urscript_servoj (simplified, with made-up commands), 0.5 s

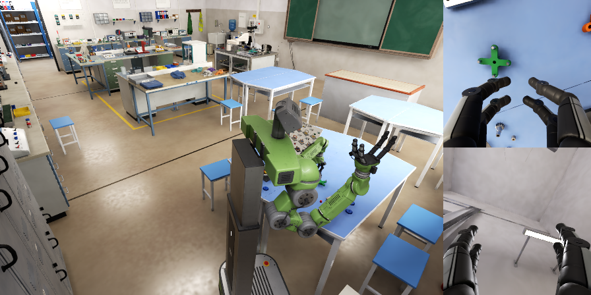R joints 5 -33 82 96 -4 47 -9, 326 -239 763, -8 -8 99, -99 -8 -9, 126, tips 18 -74 147, 18 74 147, -18 74 147, -18 -74 147. L joints 23 30 21 59 123 144 103, 572 409 105, -1 0 -100, -100 -6 1, 29, tips 18 26 146, 18 -19 145, -18 -18 146, -18 18 145. Torso joints 684. Base. Camera -426 -949 1233, 17 84 -51, 98 -19 0
right: servoj([0.0793, -0.5761, 1.4323, 1.6687, -0.0710, 0.8160, -0.1632])
right: rq_move(0)
right: set_thumb([0.018, -0.074, 0.147])
right: set_index([0.018, 0.074, 0.147])
right: set_middle([-0.018, 0.074, 0.147])
right: set_ring([-0.018, -0.074, 0.147])
left: servoj([0.4060, 0.5219, 0.3704, 1.0276, 2.1520, 2.5053, 1.8033])
left: rq_move(197)
left: set_thumb([0.018, 0.026, 0.146])
left: set_index([0.018, -0.019, 0.145])
left: set_middle([-0.018, -0.018, 0.146])
left: set_ring([-0.018, 0.018, 0.145])
set_torso([0.684])
set_base([0.000, 0.000, 0.0000])

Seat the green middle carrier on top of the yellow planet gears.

right: servoj([0.0792, -0.5780, 1.4327, 1.6720, -0.0712, 0.8160, -0.1632])
left: servoj([0.3106, 0.7835, 0.1226, 0.8483, 2.3744, 2.1885, 2.0613])
left: rq_move(194)
left: set_thumb([0.018, 0.024, 0.146])
left: set_index([0.018, -0.023, 0.146])
left: set_middle([-0.018, -0.022, 0.147])
left: set_ring([-0.018, 0.023, 0.147])
set_base([0.000, 0.000, 0.0003])
